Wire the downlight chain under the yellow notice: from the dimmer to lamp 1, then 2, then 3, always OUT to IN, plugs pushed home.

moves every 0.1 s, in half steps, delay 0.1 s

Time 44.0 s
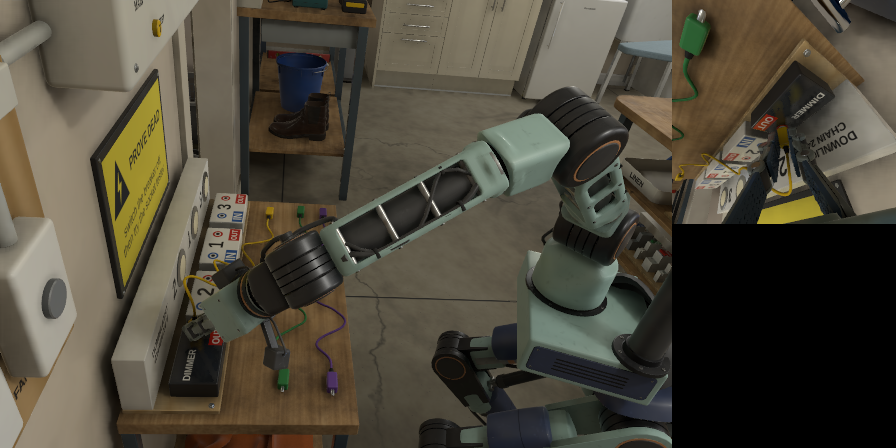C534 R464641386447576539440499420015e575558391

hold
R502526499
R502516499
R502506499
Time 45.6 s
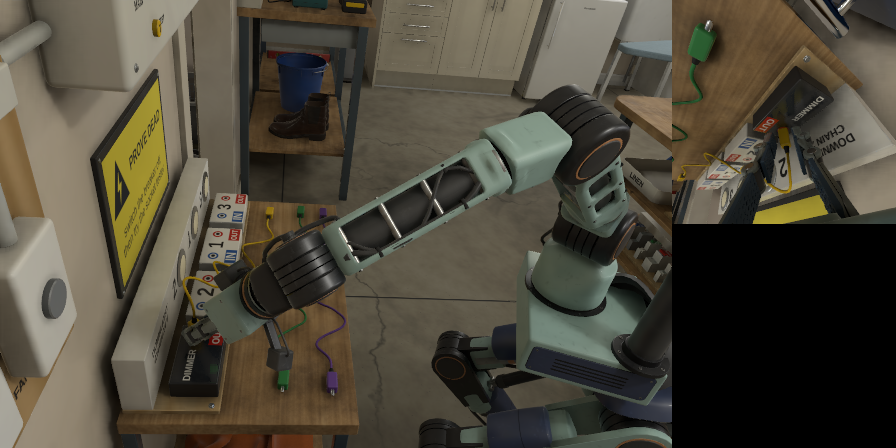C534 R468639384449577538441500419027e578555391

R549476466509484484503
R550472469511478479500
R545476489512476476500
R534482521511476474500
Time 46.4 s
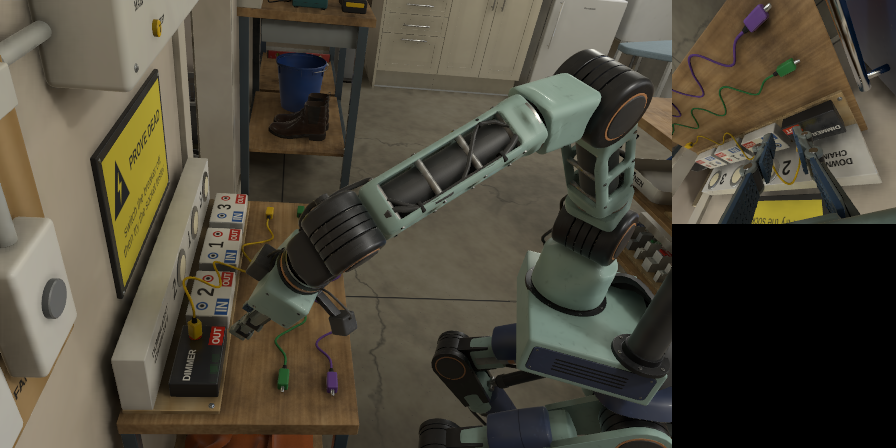C534 R482632387462585538474529408030e581547401

R503500557512476476500
R502502555512476476500
R502500555512476476500
R502500555512476476500
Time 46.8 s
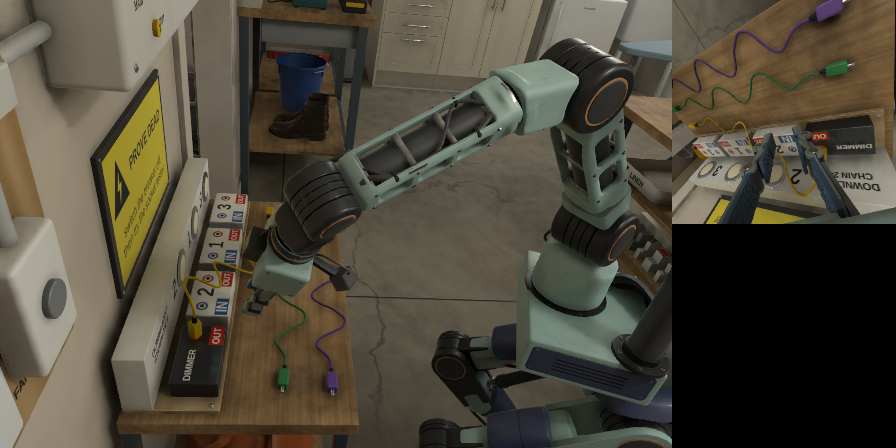C534 R483632399471587539497540408030e578546407

R503500552514476475500
R501500551514476475500
R501502551513476473500
R501502551511476474500
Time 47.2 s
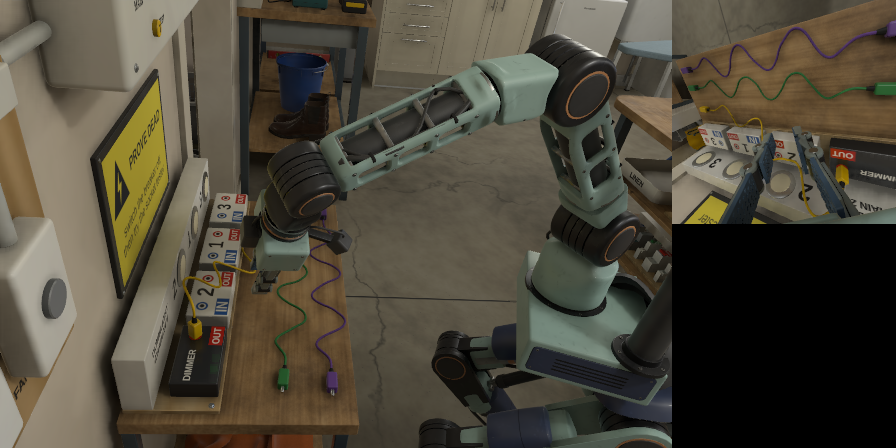C534 R484632411480588543522547415030e574547411

R501500551512474476500
R501500551512474476500
R502502549512476476500
R500502549512476476500
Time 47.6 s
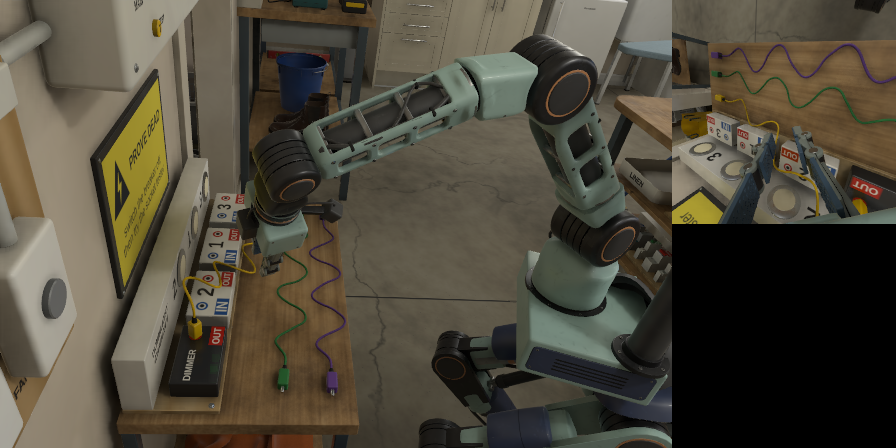C534 R484632422487587548546548426030e571548415

R501500551514476475500
R501502551514476475500
R501502551512476476500
R500502549512474476500
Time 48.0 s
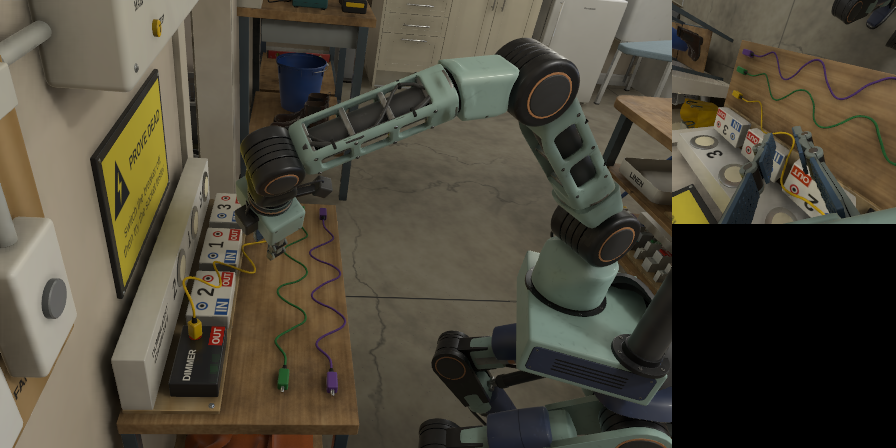C534 R484633433494583555568544441030e568550417

R501502551512474476500
R501502551512476476500
R502502553515476477500
R502504553514474475500
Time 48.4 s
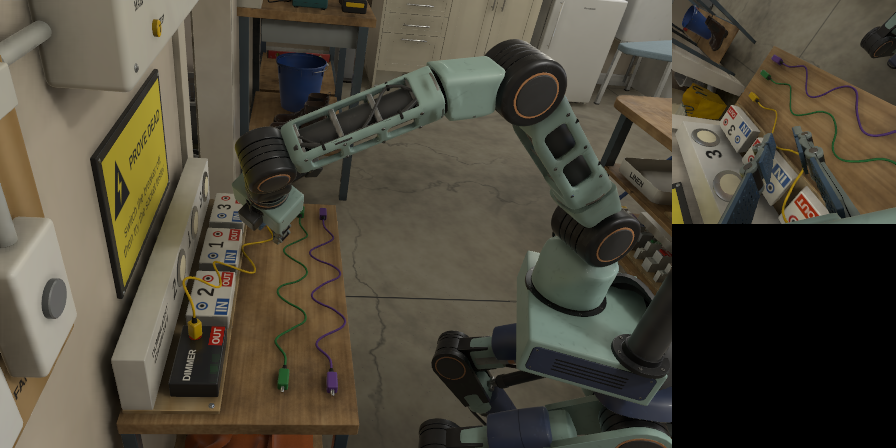C534 R484633444498579562584535459030e566552420

R500504554512476476500
R499506556512476476500
R497512553512476476500
R494518556514474475500
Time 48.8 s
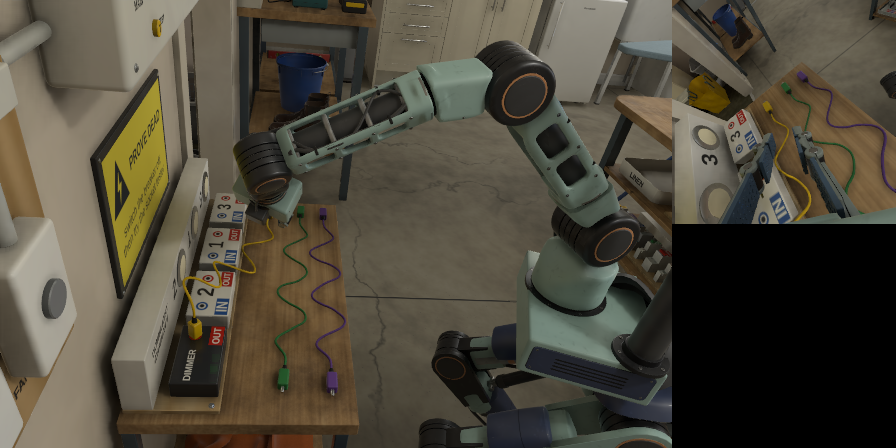C534 R484634456499573569596521479030e563553422

R491524555513476478500
R491528553513476478500
R490530547510480481500
R490526534506486487500
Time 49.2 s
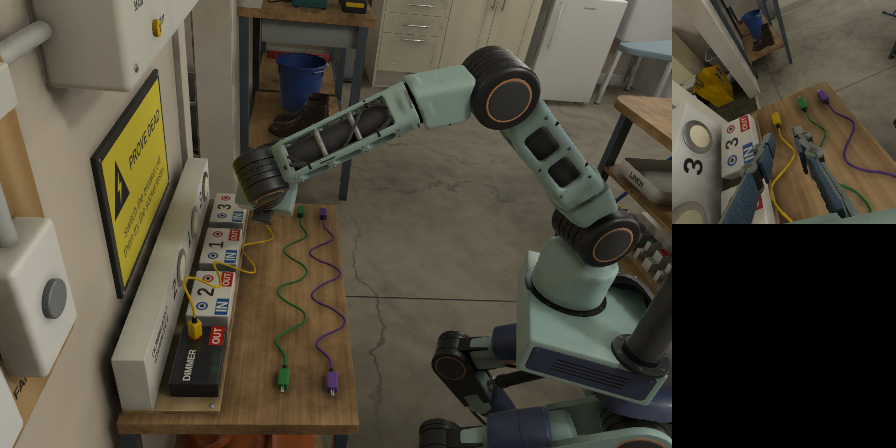C534 R482640468499566575600504498030e560556425

R494518522504492494500
hold
hold
R498498501500500500500
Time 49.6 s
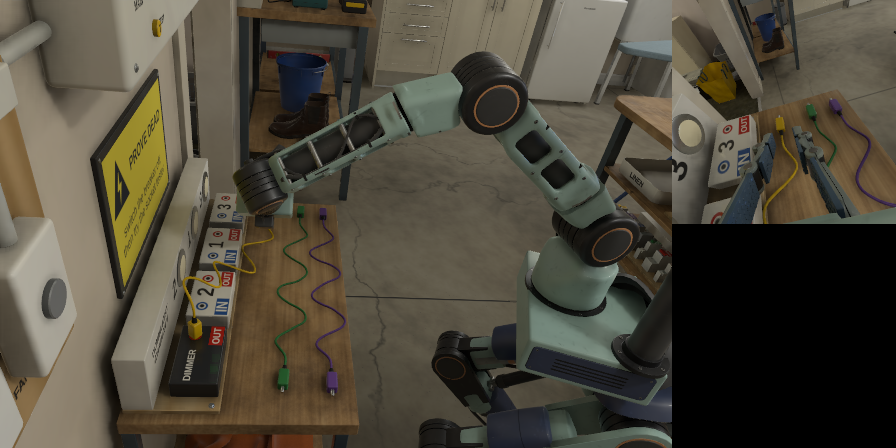C534 R481643471498564577600500503030e558558425

hold
R500500500
R499504509500502500500
R495512526500506500500
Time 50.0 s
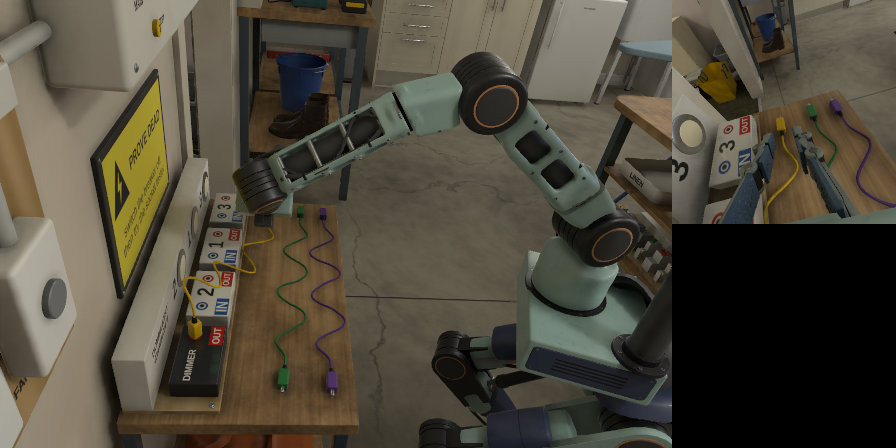C534 R480643472498564577600500503030e558558425

R491520542500508500500
R489526549500510500500
R492530546500508500500
R495534530500504500500
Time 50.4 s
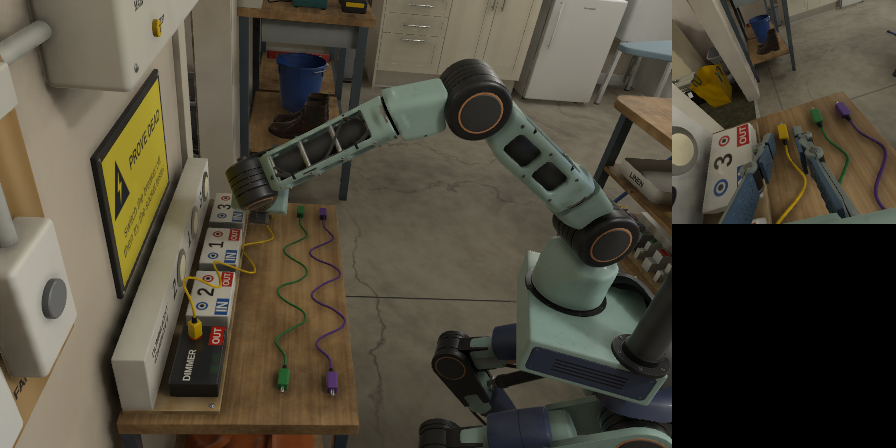C534 R478647481503564577600500496030e553564429

R498530516
R498526507
R501516502
hold
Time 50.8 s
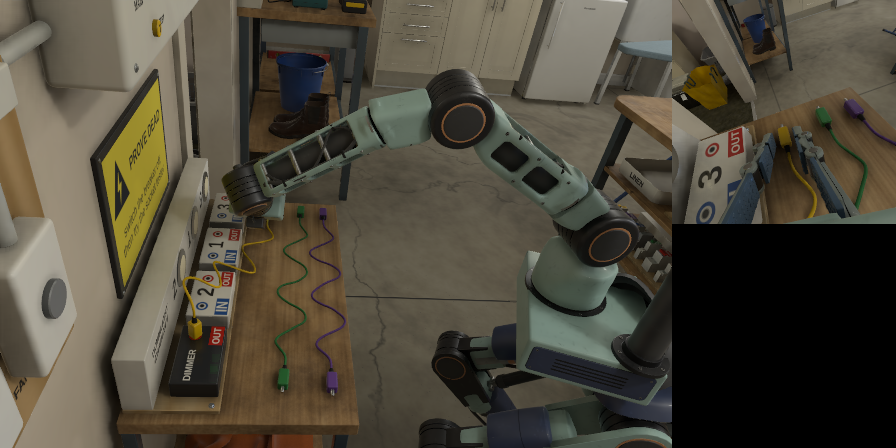C534 R478653484504564577600500495030e551566430

hold
hold
R500508500497500499470
hold
R502508499499500498500
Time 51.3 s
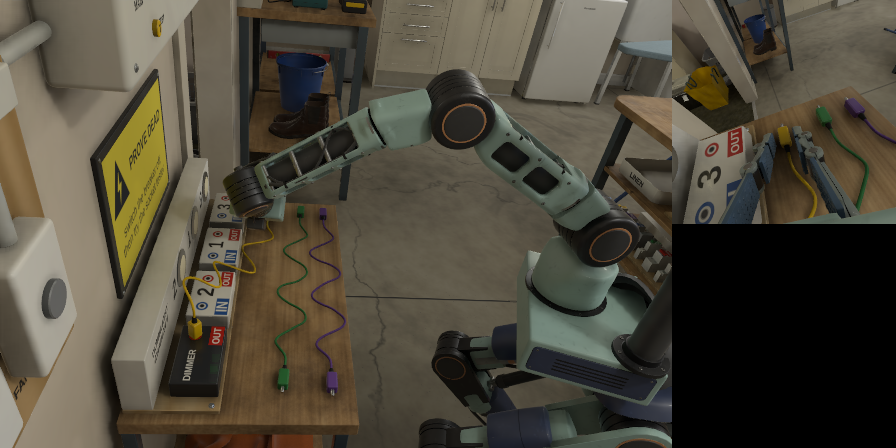C534 R478653484503564577600501495028e551566430

hold
hold
hold
hold
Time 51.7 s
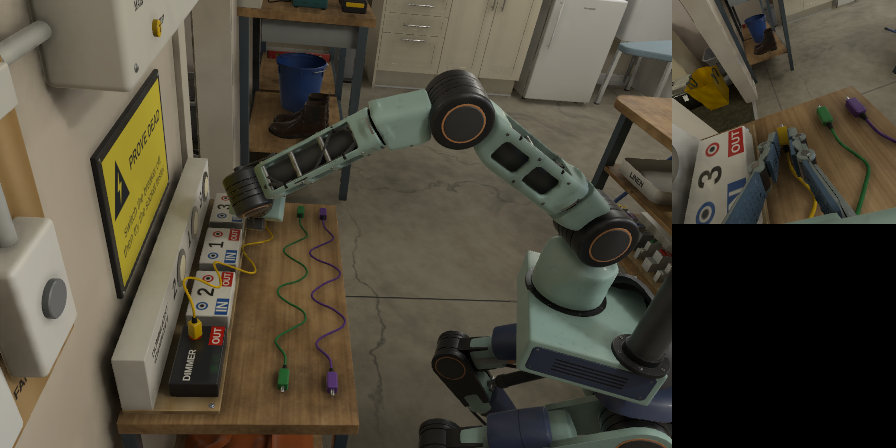C534 R478653484503564577600501495015e551566430

hold
R502488499496500500500
R502468499492502501500
R497444499483508507500
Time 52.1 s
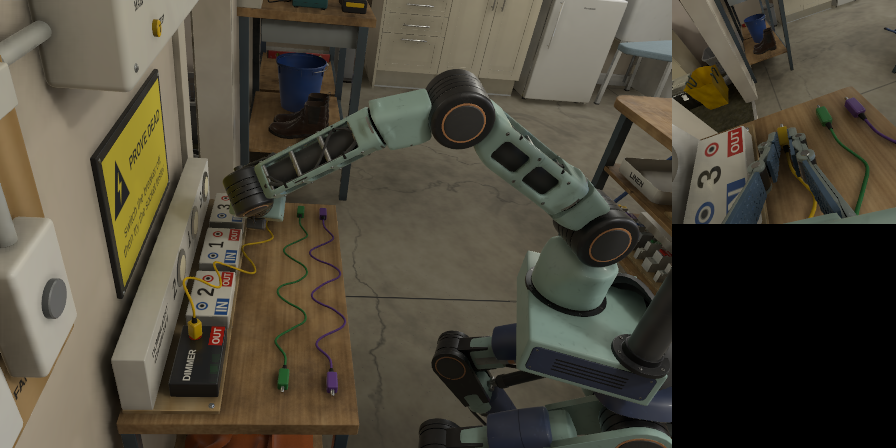C534 R478651484503565576600501495015e552564431

R496436495475512512500
R496438484469514514500
R497448471467514515500
R496466463467514515500
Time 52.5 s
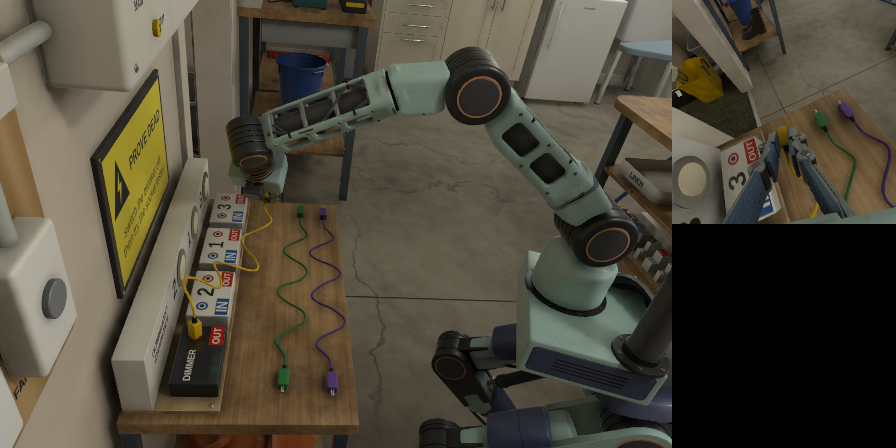C534 R477638481503579562599508486015e559556437

R497478460467514515500
R497488460467514515500
R497490460465514516500
R498492462467514515500
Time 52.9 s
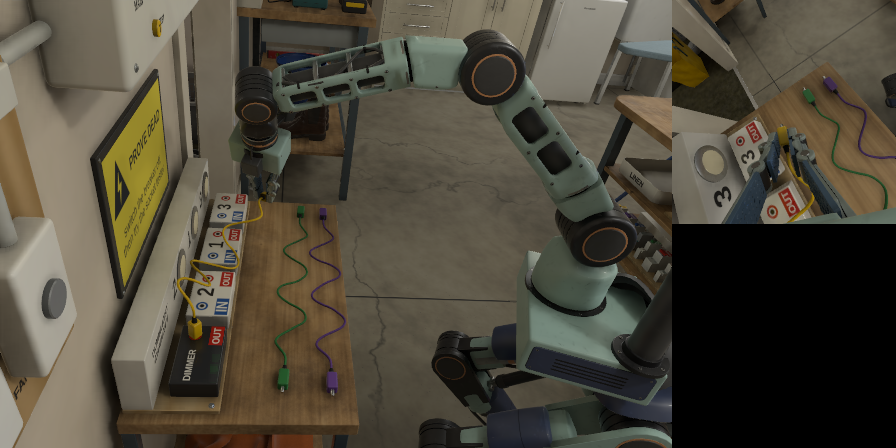C534 R477634473498591540595514473015e563551443

R499492464467514515500
R499492464467512515500
R501494465465514516500
R501494465467514515500
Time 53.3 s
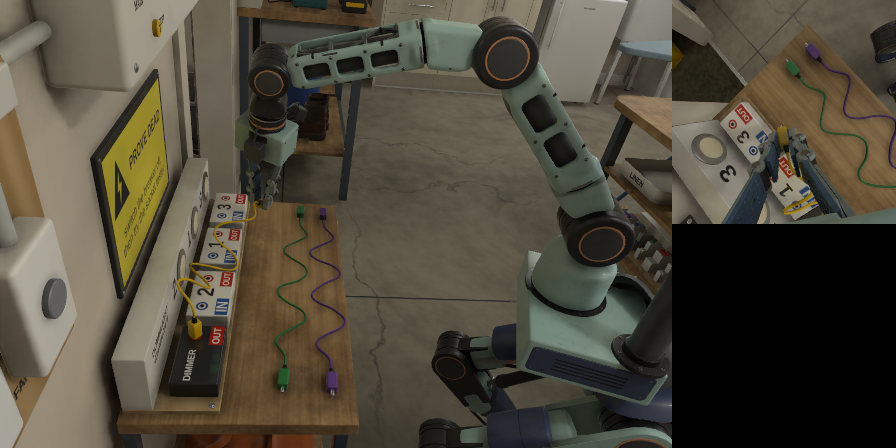C534 R477632465490598517590516460015e569547448

R499496466467514515500
R499496464467512515500
R501496465465512516500
R499498466467514515500
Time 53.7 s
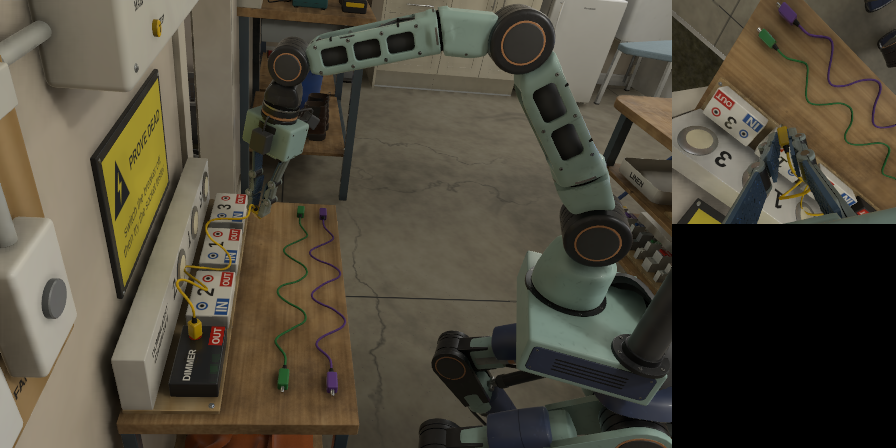C534 R477632457480598495584515447015e576543453

R495500465467514515500
R490504463467514515500
R484504465465514516500
R475508469465512516500
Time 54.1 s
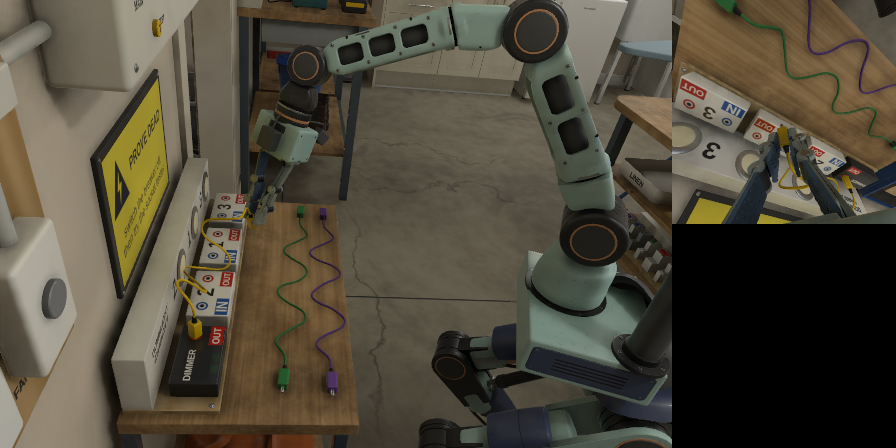C534 R475632449467591474576509436015e580541458

R467512472467512515500
R460514475473512513500e487518527
R455514479478510511500e478522521
R454512482488506507500
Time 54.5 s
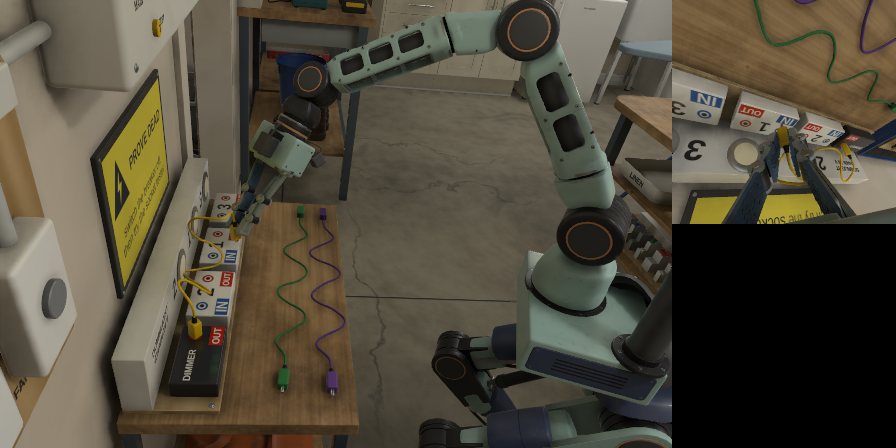C534 R468635443456579458570501428015e577545464

R462510485
R477506490
hold
hold
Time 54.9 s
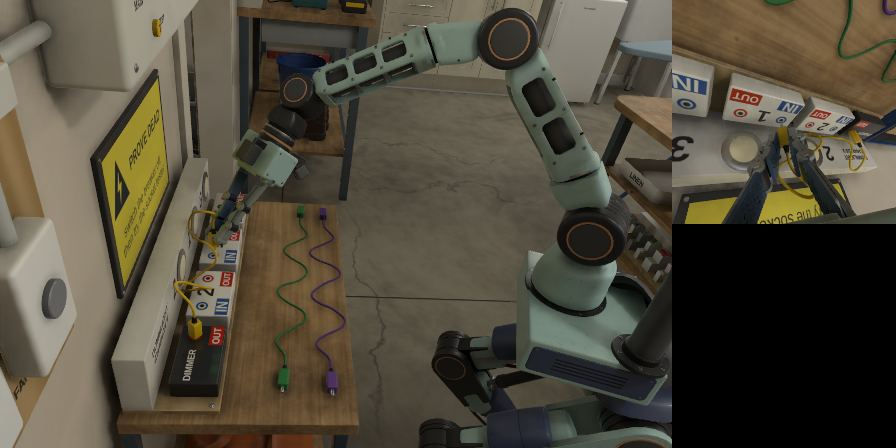C534 R461637440454577456568500427015e573548464

hold
hold
hold
hold
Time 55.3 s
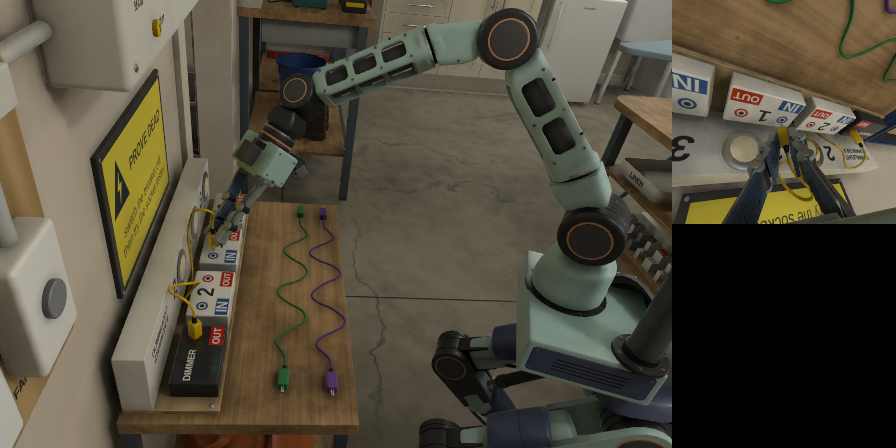C534 R461636440453577456568500427015e573548464

R500508496
R500514494
R500516496
R500516500
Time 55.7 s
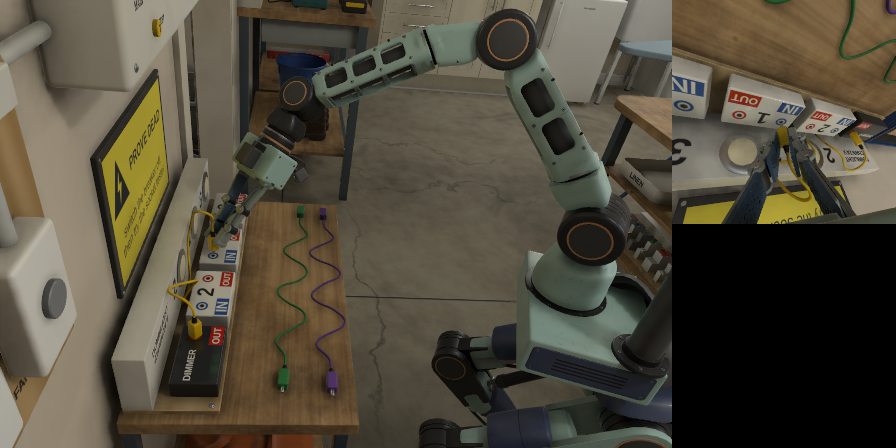C534 R461638439454577456568500427015e573549464

R498522501
R500530500
R500538500
R500544500
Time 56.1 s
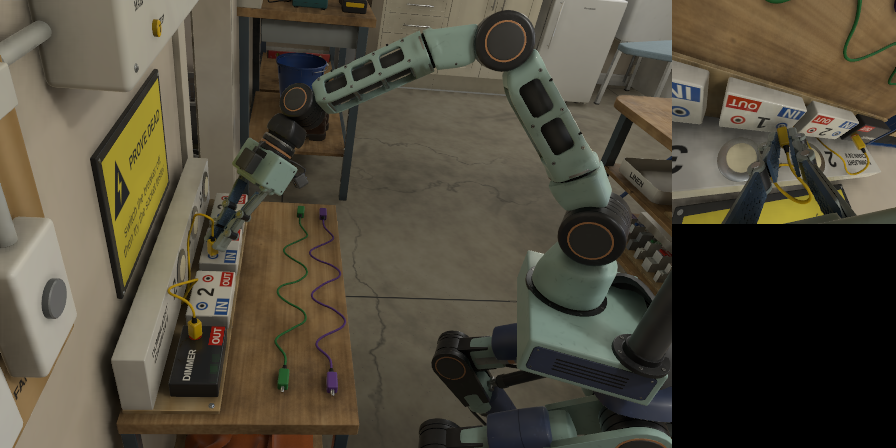C534 R461640439452576456568501427015e572550466

R500544500
hold
R502528499
R502518499
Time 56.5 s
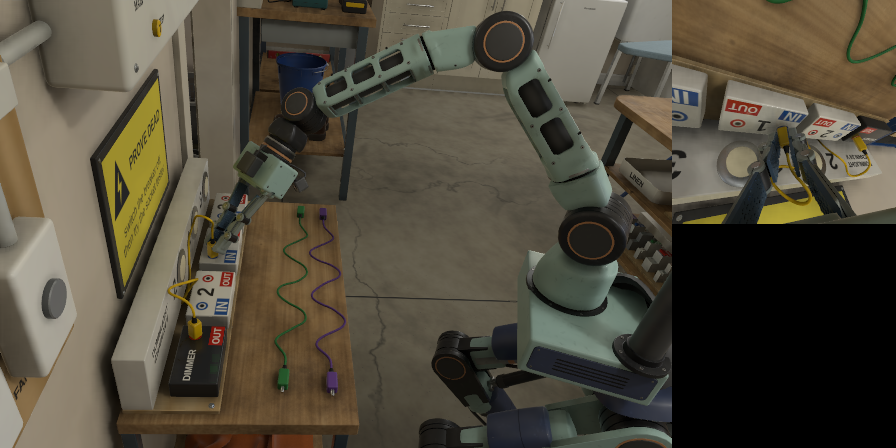C534 R461642439452575455568501427015e572550466

R502508499
R502500499
R503498501
hold
